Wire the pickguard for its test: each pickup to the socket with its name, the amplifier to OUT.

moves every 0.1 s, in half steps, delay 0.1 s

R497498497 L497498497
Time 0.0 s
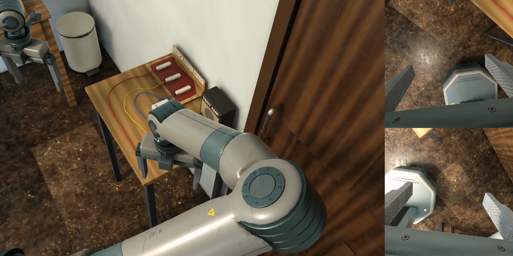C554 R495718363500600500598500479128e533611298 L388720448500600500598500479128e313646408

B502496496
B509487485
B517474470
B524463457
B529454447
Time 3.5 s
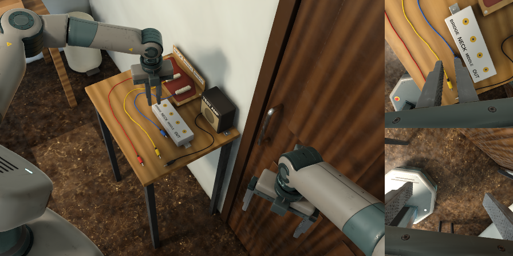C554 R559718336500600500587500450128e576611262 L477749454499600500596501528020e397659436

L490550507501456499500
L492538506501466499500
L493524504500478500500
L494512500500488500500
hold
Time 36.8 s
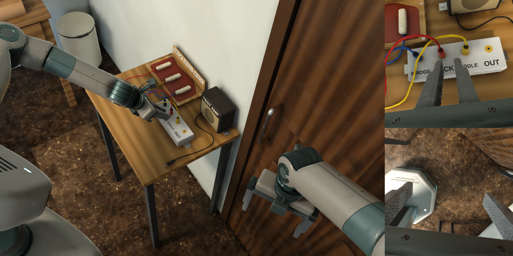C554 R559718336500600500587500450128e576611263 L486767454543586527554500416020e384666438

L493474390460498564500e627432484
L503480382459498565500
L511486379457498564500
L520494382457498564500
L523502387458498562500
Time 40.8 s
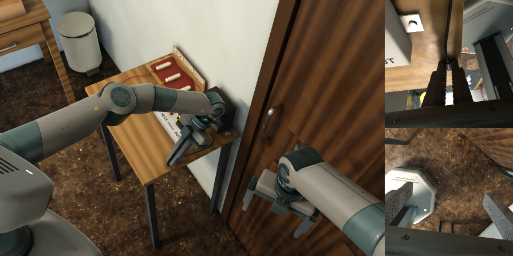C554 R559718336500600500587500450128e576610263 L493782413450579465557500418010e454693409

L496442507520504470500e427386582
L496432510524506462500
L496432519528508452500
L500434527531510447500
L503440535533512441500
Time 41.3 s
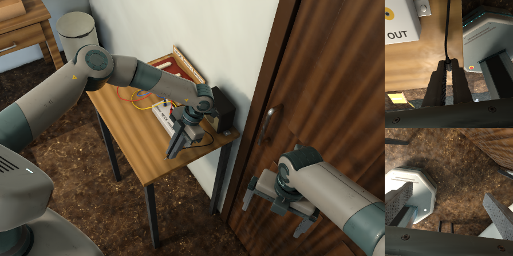C554 R559718336500600500587500450128e576610263 L493770417471594483553501415010e436669424

L504448542533514438500
L506460546533514438500
L509468552532514437500
L512478555530514438500
L513486556529516437500
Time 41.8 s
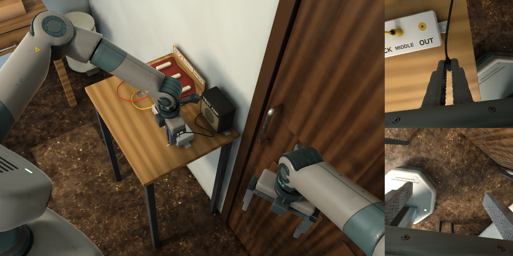C554 R559718336500600500587500450128e576610263 L494763427512599507546501411010e412655433

L518494555527516435500
L519500553527516435500
L524504547526514437500
L524506542523512440500
L525508534522510444500
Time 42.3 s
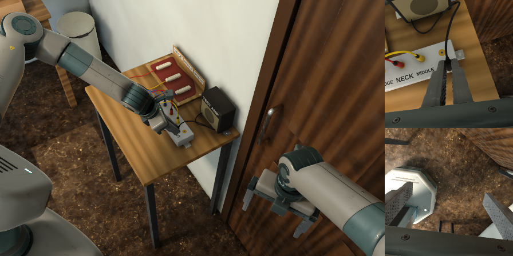C554 R559718336500600500587500450128e576610263 L498763437549585520537500407010e394662437

L525508529519506450500
L525508523517504458500
L523506519512500467500
L517504514509500478500
L509502508
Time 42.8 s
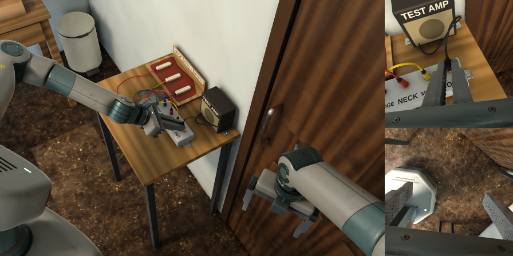C554 R559718336500600500587500450128e576610263 L504765442573563526534500406010e378688436

hold
hold
hold
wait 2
L500504500e500516497
L501510499e500528494
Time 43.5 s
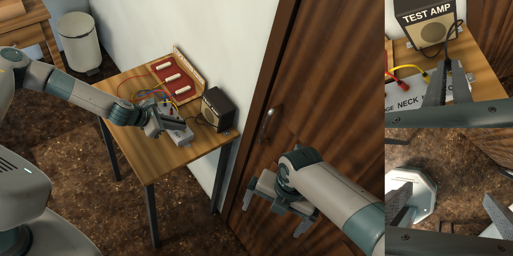C554 R559718336500600500587500450128e576610263 L504765443574562527534500406010e377690436

L501514499e498534493
L499518499499500499500e497536492
L499518499e497534492
L497524500e495536490
L499524499e498536490
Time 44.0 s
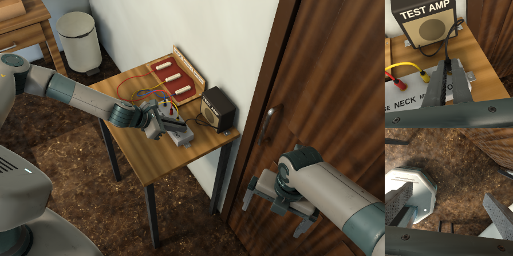C554 R559718336500600500587500450128e576610263 L505768443574562527534500406010e376696435

L499528499e500540489
L499526499e498534490
L499528499e501534490
hold
L499518499
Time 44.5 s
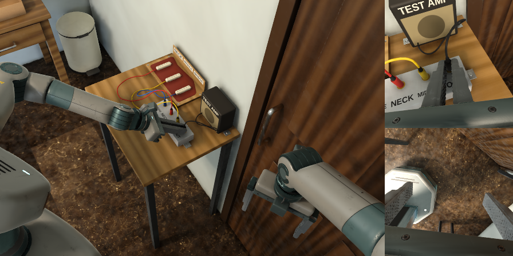C554 R559718336500600500587500450128e576610263 L505771443575560527534500406010e374703432

L499508499
L499498499e503500500
L499496499
hold
hold
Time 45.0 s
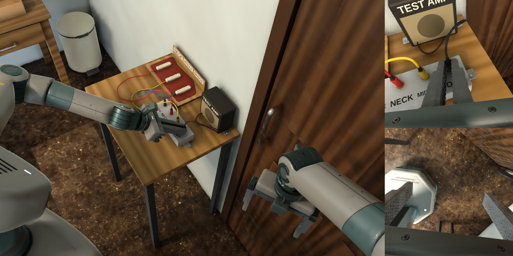C554 R559718336500600500587500450128e576610263 L505771443575561527534500406010e374704432

hold
hold
hold
L499496499500500500510
hold
hold
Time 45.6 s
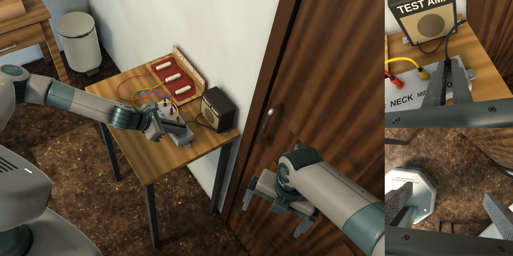C554 R559718336500600500587500450128e576610263 L505771443574561527534500406020e374703432

hold
L486490495500500503500
L467476488497500509500
L447456481496500516540
L434438477494500521540
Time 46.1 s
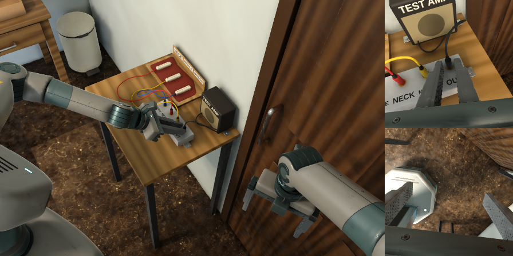C554 R559718336500600500587500450128e576610263 L501768441572564526534500406020e372699433

L431426474492500523540
L434418474491500522527
L443422479494500519500
L454430482494500516500
L466448487
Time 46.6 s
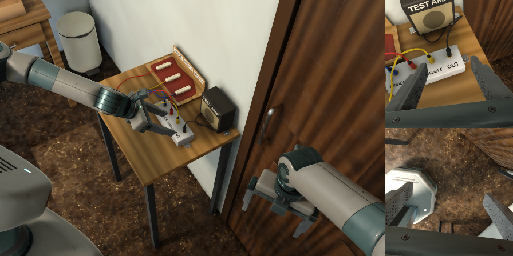C554 R559718336500600500587500450128e576610263 L489753437563574523534500406077e366681436

L481466491496500507500
L488484495499500504500
hold
L497498497
hold
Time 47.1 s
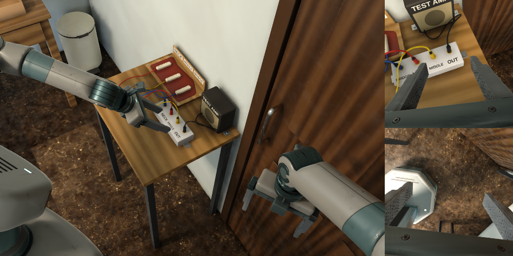C554 R559718336500600500587500450128e576610263 L487749436560577522534500406077e365677436

hold
hold
hold
hold
hold
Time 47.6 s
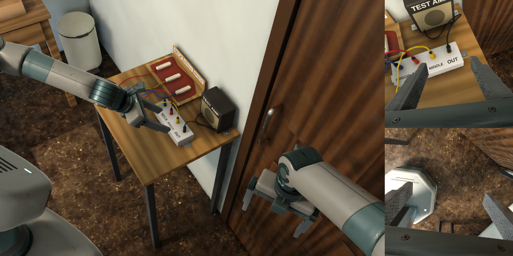C554 R559718336500600500587500450128e576610263 L487749436560577522534500406077e365677436

hold
hold
hold
hold
hold
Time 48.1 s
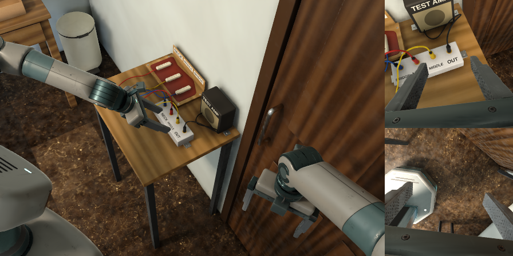C554 R559718336500600500587500450128e576610263 L487749436560577522534500406077e365677436

done
